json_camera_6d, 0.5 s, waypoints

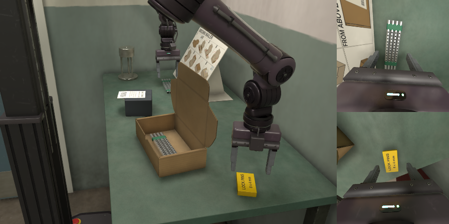R 214 143 793, 0 90 43, 99 7 -15, 77. L -2 -179 1471, 2 95 32, -98 7 -17, 78. Base. Camera 532, 1 -90 -43
{"right": {"position": [0.214, 0.143, 0.793], "rotation": [0.163, -0.424, 0.891, 0.987, 0.075, -0.145], "gripper": 0.077}, "left": {"position": [-0.002, -0.179, 1.471], "rotation": [0.187, 0.311, -0.932, -0.982, 0.074, -0.172], "gripper": 0.078}, "base": [0.000, 0.000, 0.000]}

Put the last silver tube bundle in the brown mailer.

{"right": {"position": [0.213, 0.143, 0.793], "rotation": [0.164, -0.425, 0.890, 0.987, 0.074, -0.146], "gripper": 0.077}, "left": {"position": [0.001, -0.135, 1.488], "rotation": [0.161, 0.312, -0.936, -0.987, 0.063, -0.149], "gripper": 0.062}, "base": [0.000, 0.000, 0.000]}
